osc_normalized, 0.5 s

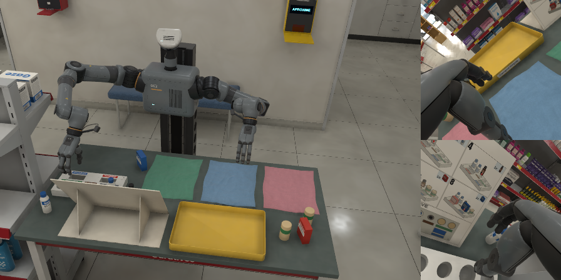R 682 -256 184, 0 0 -100, 99 -17 0, 62, tips 17 8 124, 27 86 124, 6 86 124, -13 40 66. L 416 442 195, 0 0 -100, -100 0 0, 96, tips 17 13 122, 29 -106 123, 6 -107 125, -18 -107 121. Base. Camera 1857 524 1200, -83 -13 -55, -19 98 4

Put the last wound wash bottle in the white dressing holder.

[0.068, -0.057, -0.014, 0.000, -0.001, -0.014, -0.31, 0.000, 0.000, 0.000, 0.000, 0.000, 0.000, 0.000, 0.000, 0.000, 0.000, 0.000, 0.000, 0.000, 0.000, 0.000, 0.000, 0.000, 0.000, -1.00, 0.000, 0.000, 0.000, 0.000, 0.000, 0.000, 0.000, 0.000, 0.000, 0.000, 0.000, 0.000, 0.000, 0.000, 0.000]
